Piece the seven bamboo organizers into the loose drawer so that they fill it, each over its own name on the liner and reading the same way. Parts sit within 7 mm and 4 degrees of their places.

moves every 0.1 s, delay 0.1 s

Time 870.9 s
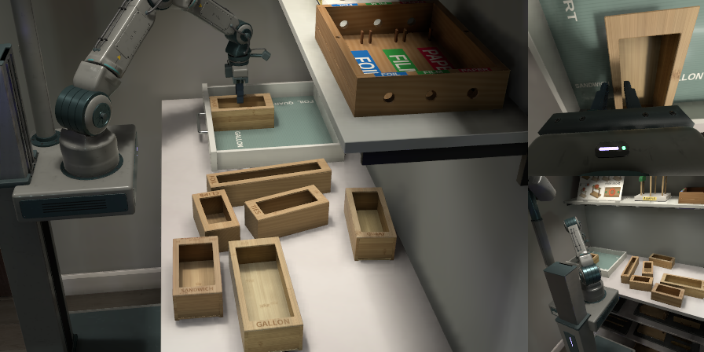C531 R482749771499600499512499401028e427643722

R500475494
R499476487500500500500e491484490
R497485472
R495494459499500501500
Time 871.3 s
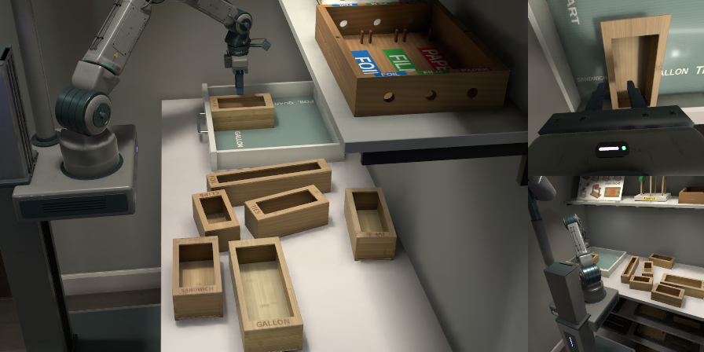C531 R482739767499600500512500401040e424637718

R495499449
R495500446500500502500
R494500445500500502500
R494500445
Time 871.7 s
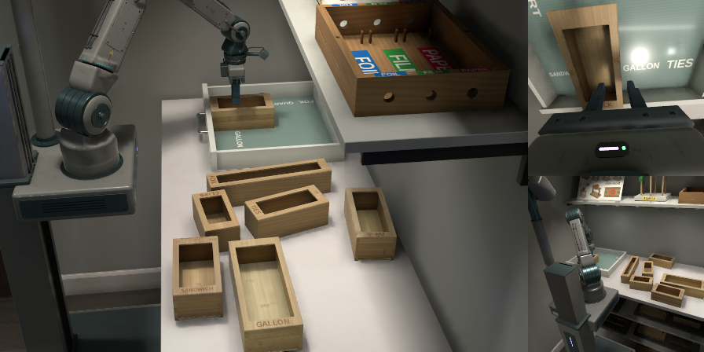C531 R479739745497600500512500401040e422628708

R494500446499500502500
R494500446
R494500446499501502500
R494500446
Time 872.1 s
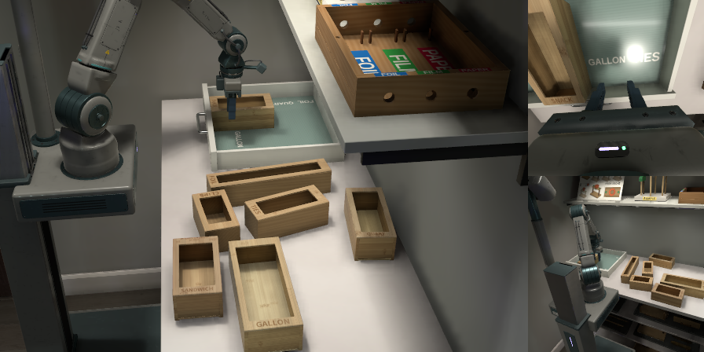C531 R477739721495600500512500401040e422620696

R494500446500500501500
R494500445500500502500
R495500445e498493480
R495500446499500501500
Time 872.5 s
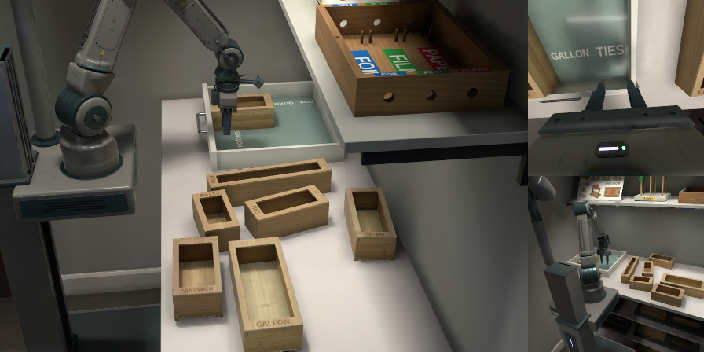C531 R474739698493600500512501401040e421615684

R494499446499500502500
R494500445
R494500445499501502500
R494500446
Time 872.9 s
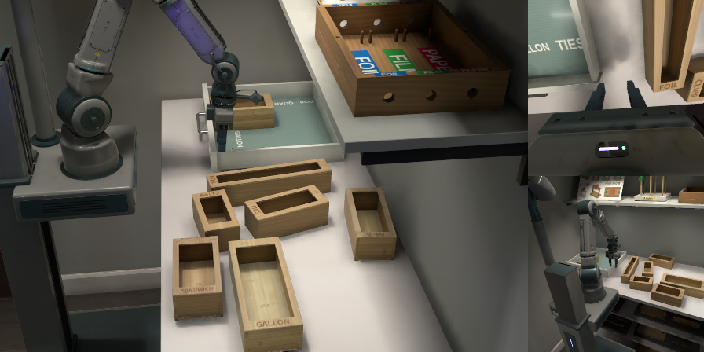C531 R471739674491600500511501401040e420612675

R494500446499500501500
R494500445499500501500
R494500445499500502500
R494500446
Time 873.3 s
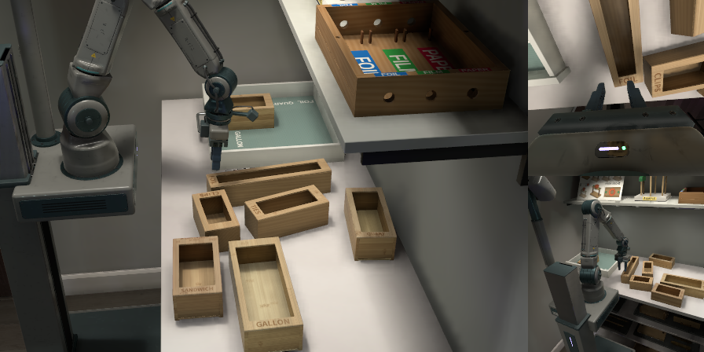C531 R468739650489599499511500401040e422611667

R495500446500500501500
R494499445500500502500
R494500445499500502500
R494500446
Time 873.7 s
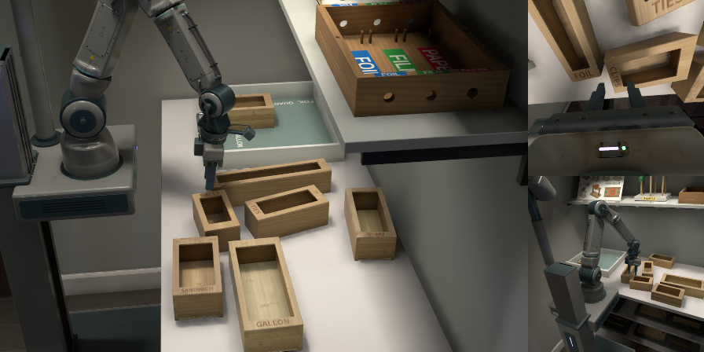C531 R466739627486599500511501401040e425612658

R494500446499501501500e515508483
R494500445499501502500
R494500446
R494500447499500501500
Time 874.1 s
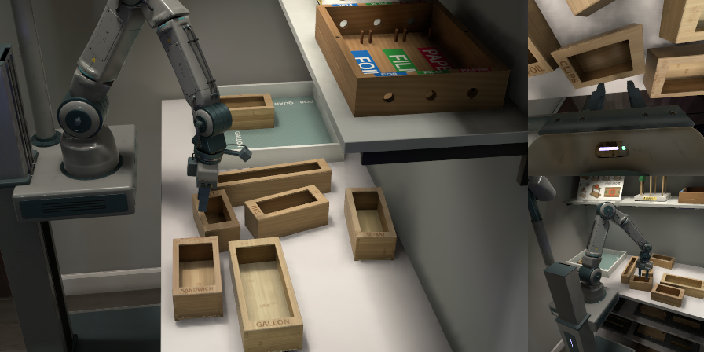C531 R463739606485599499510501401040e432616650

R494502453500500501500
R496505461500500501500
R498507474499500501500
R498507487
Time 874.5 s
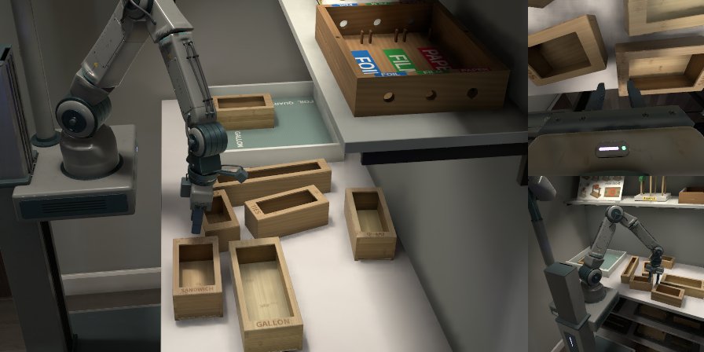C531 R461740584483599499510501401040e437620640

R499506496
R500504499
hold
hold
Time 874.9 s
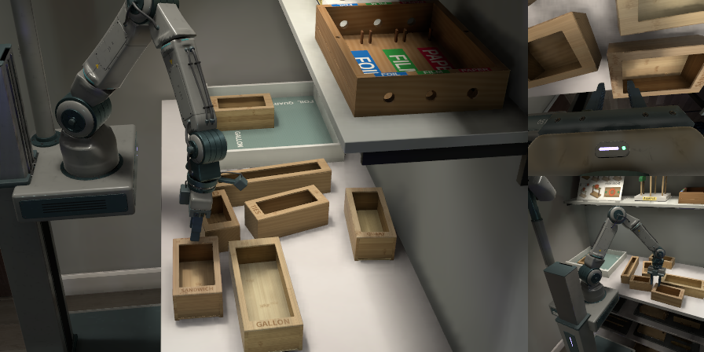C531 R461742582483598498510500401040e439622637

hold
R500506500
R500512500
R500517500501500501500
R500517500
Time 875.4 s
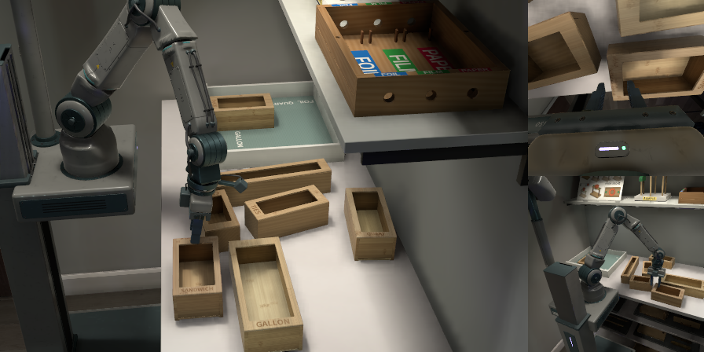C531 R461745582483598498510500401040e441624637

R500514500500500500500
R500510500
hold
hold
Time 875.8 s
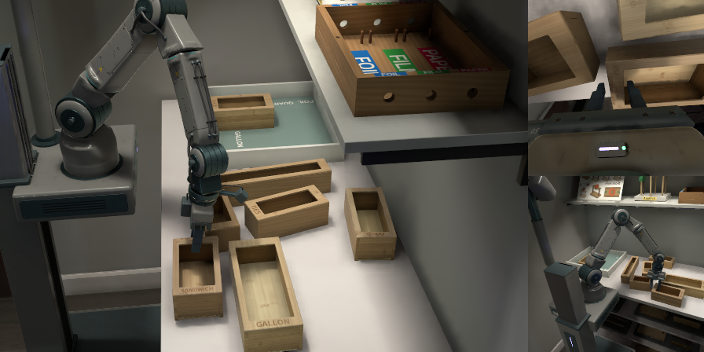C531 R461751582482598499510501401040e444627634

hold
R500500500500500500460
hold
hold
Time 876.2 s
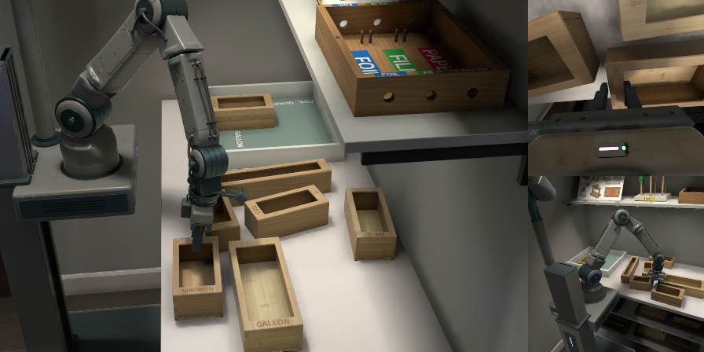C531 R461751582482598499510501401024e444627634

R500500501
hold
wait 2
R500489500
R500476500
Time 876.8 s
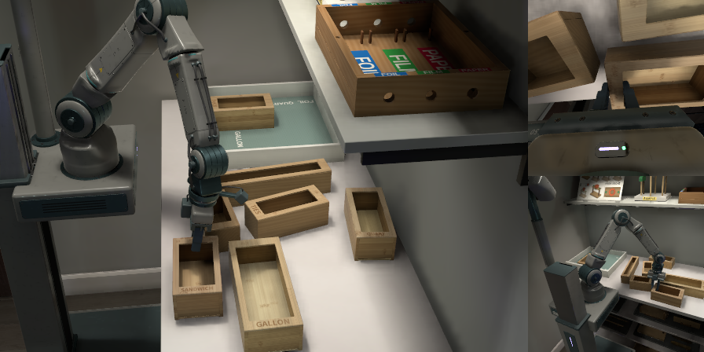C531 R461752582482598499510501401024e444627634

R500460500
R500450501e476479519
R501453509499502500500
R503463519499504500500
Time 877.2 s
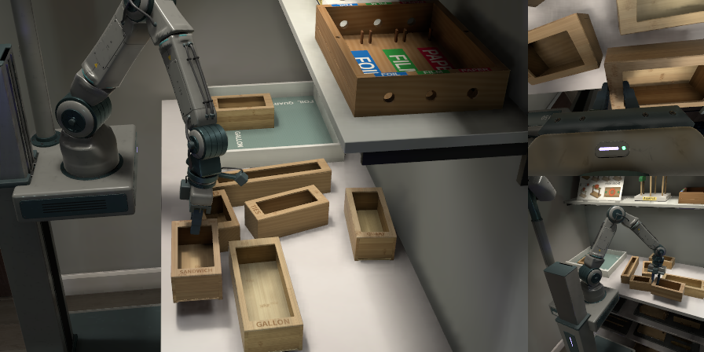C531 R461736583482598499510501401024e437620639

R507479534500507500500
R510493547500510500500
R511500555500511500500
R511500556500512500500
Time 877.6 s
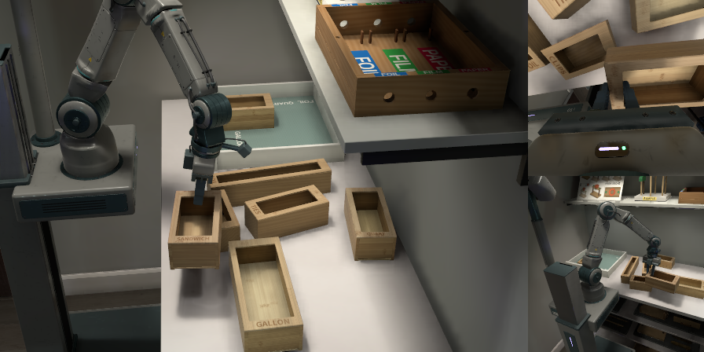C531 R463726593482598501501501400024e428614648

R511499555500512500500
R511500555500511500500
R511500556500511500500
R511499555499512499500
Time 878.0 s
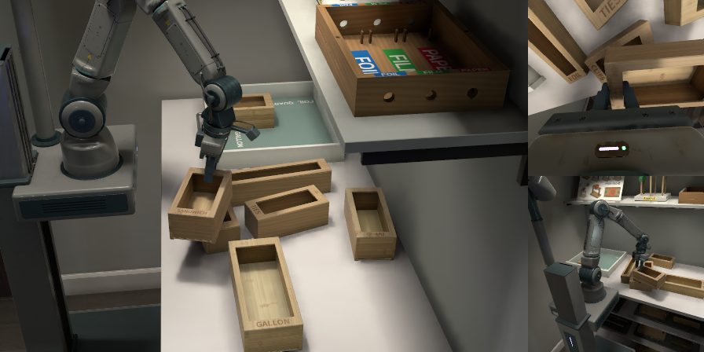C531 R468726621482598504482501402024e424612657

R511499555499512499500
R511500555500512500500
R511500555500512500500
R511500555500511500500e499502520
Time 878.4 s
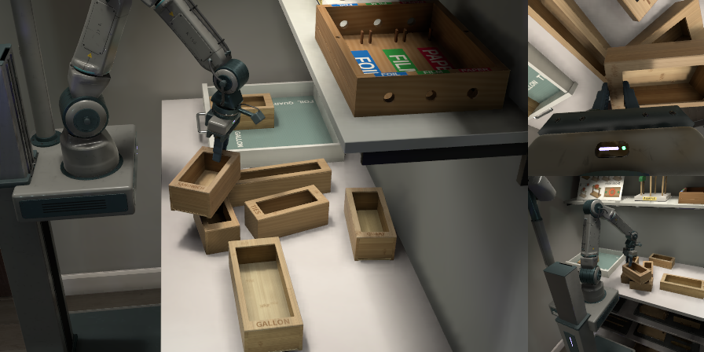C531 R473726645484598506464500407024e420611663

R511499555500511500500
R512499555500512500500
R511500555500512500500
R511500555500511500500
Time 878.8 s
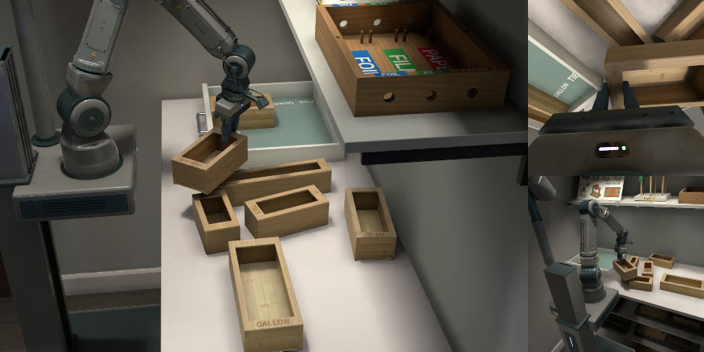C531 R478726669485598509448500415024e420612671

R511499555500511500500
R511499555500512500500
R511499555500512500500
R511500555500511500500
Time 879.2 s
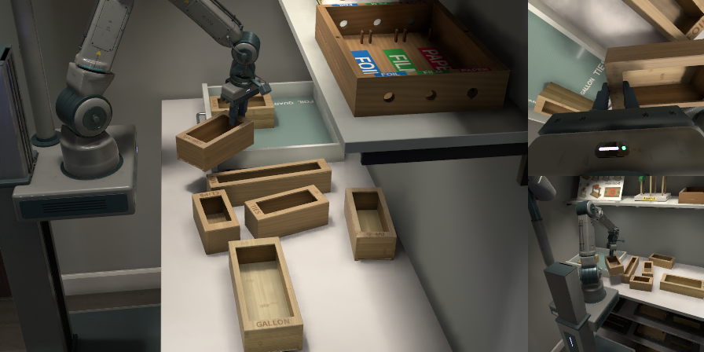C531 R483726693487598512433500425024e422614680

R511500555500511500500
R511499555500512500500
R511499554500512500500
R511499554500511501500e504517531
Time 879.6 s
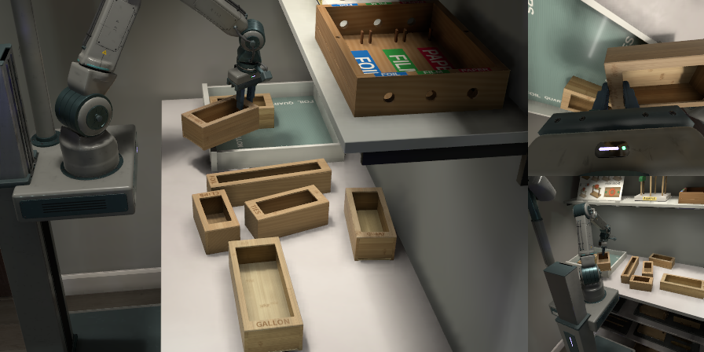C531 R488727717490598514421500438024e424619691

R511499554500511501500
R511500555500511500500
R511499554500512500500
R510499554500512500500
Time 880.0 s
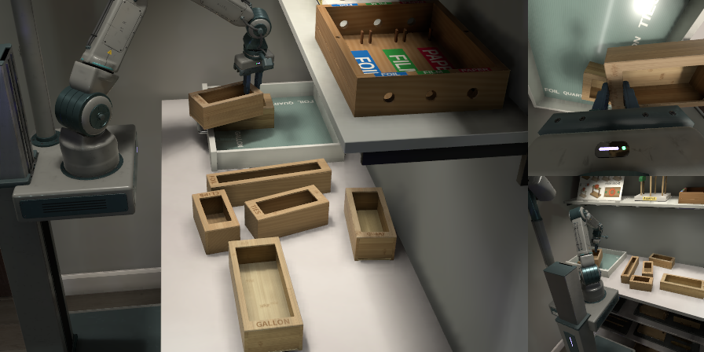C531 R493727741492598515412500453024e426627704

R511499555500511500500
R511500555500511500500
R511500554500512500500
R511499552500512500500
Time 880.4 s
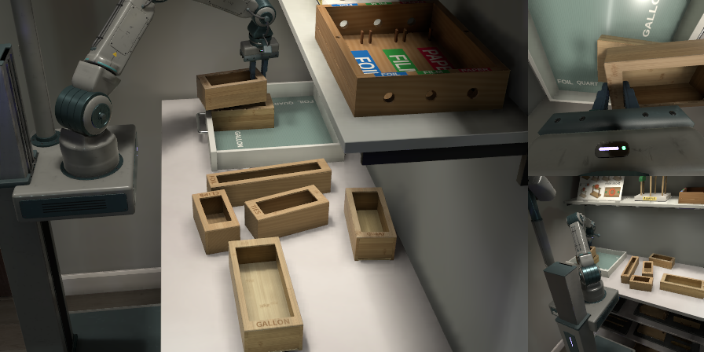C531 R498727765495599516405500470024e428638716

R510499547500510500500
R509500540500508500500
R506502526501505500500
R503504513501503501500
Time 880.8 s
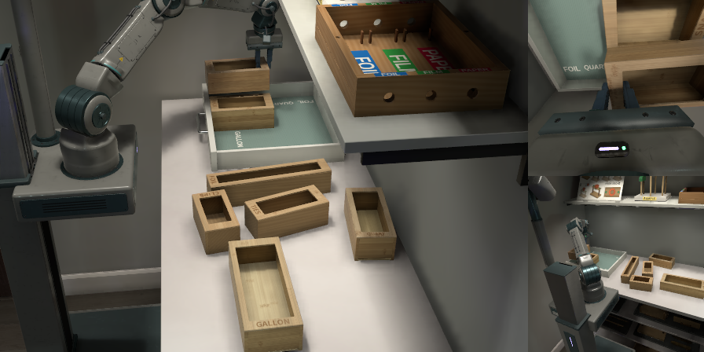C531 R502727786497599516401500485024e433653725

R501504504
R501503500
R500503498
hold
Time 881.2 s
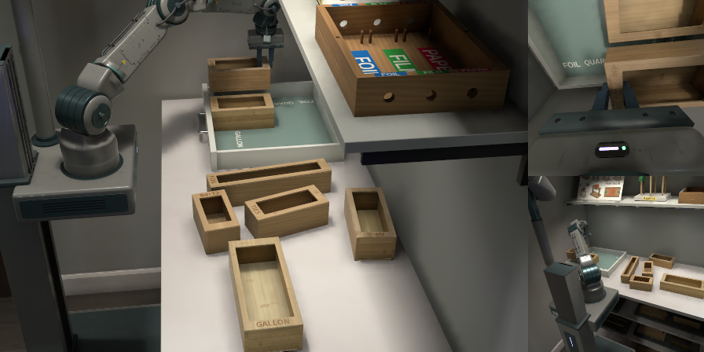C531 R503729790498599517401500488024e435657727

hold
hold
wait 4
R499501499
R499503499
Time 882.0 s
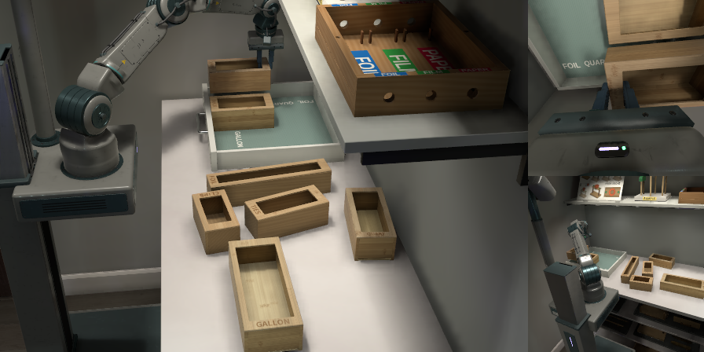C531 R503730789498599517401500488024e435657727

R499504499
R500505499
R500506498
R500508497
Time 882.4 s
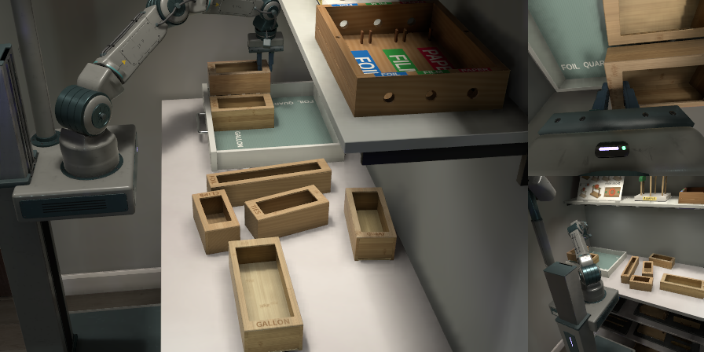C531 R503732789498599517401500488024e435657727

R499511498
R499514499
R499517500
R499518500
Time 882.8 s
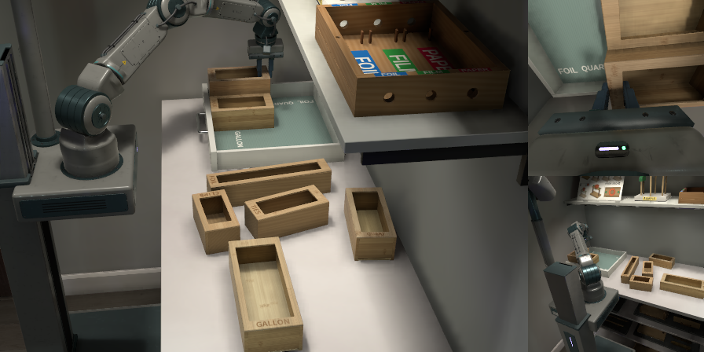C531 R503737788498599517401500488024e435659727

R498519499
R498518500
R497516500
R498514500
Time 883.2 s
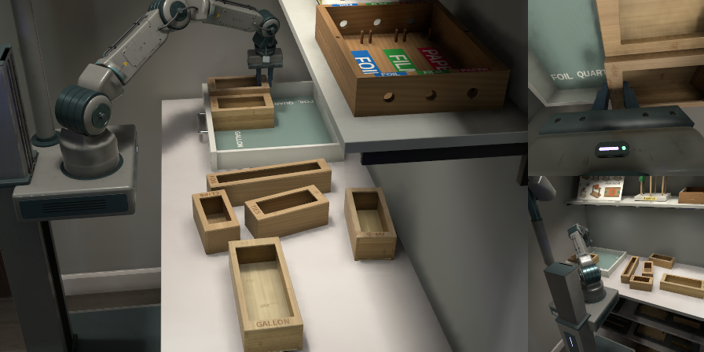C531 R502746789498599517401500488024e436661729

R498509499
R498505499
hold
hold
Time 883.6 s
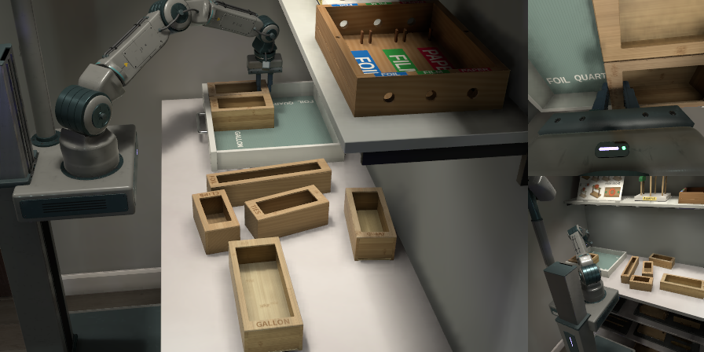C531 R502750788498599517401500487024e436663729

R500499500
hold
hold
hold
R499500499500500500514
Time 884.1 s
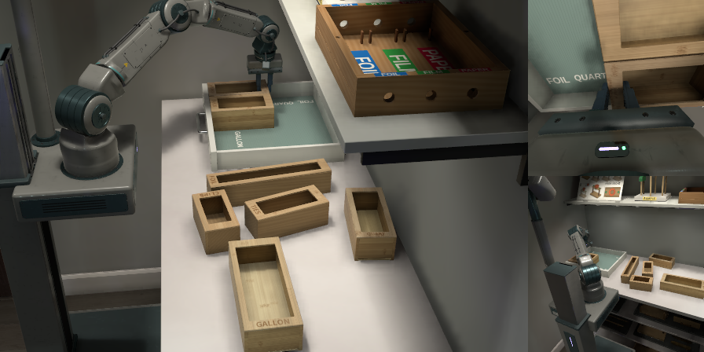C531 R502750789498599517401500488024e436663729

hold
R500499499
R500491500
R498482500500500501492
